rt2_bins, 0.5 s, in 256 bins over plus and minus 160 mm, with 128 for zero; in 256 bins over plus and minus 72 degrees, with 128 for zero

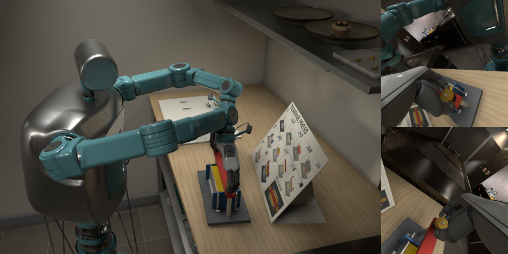R 565 -110 161, 0 0 -100, 16 -99 0, 28, tips 15 24 124, 24 68 125, 6 68 126. L 508 135 158, 1 1 -100, 25 97 1, 30, tips 15 -24 124, 25 -68 126, 7 -69 127. Base. Camera 545 -1025 893, -11 86 -50, 99 12 0

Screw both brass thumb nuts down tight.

0 127 129 128 128 128 219 160 128 126 128 128 130 128 128 131 128 128 128 128 128 128 219 154 128 129 128 127 124 127 128 123 127 128 128 128
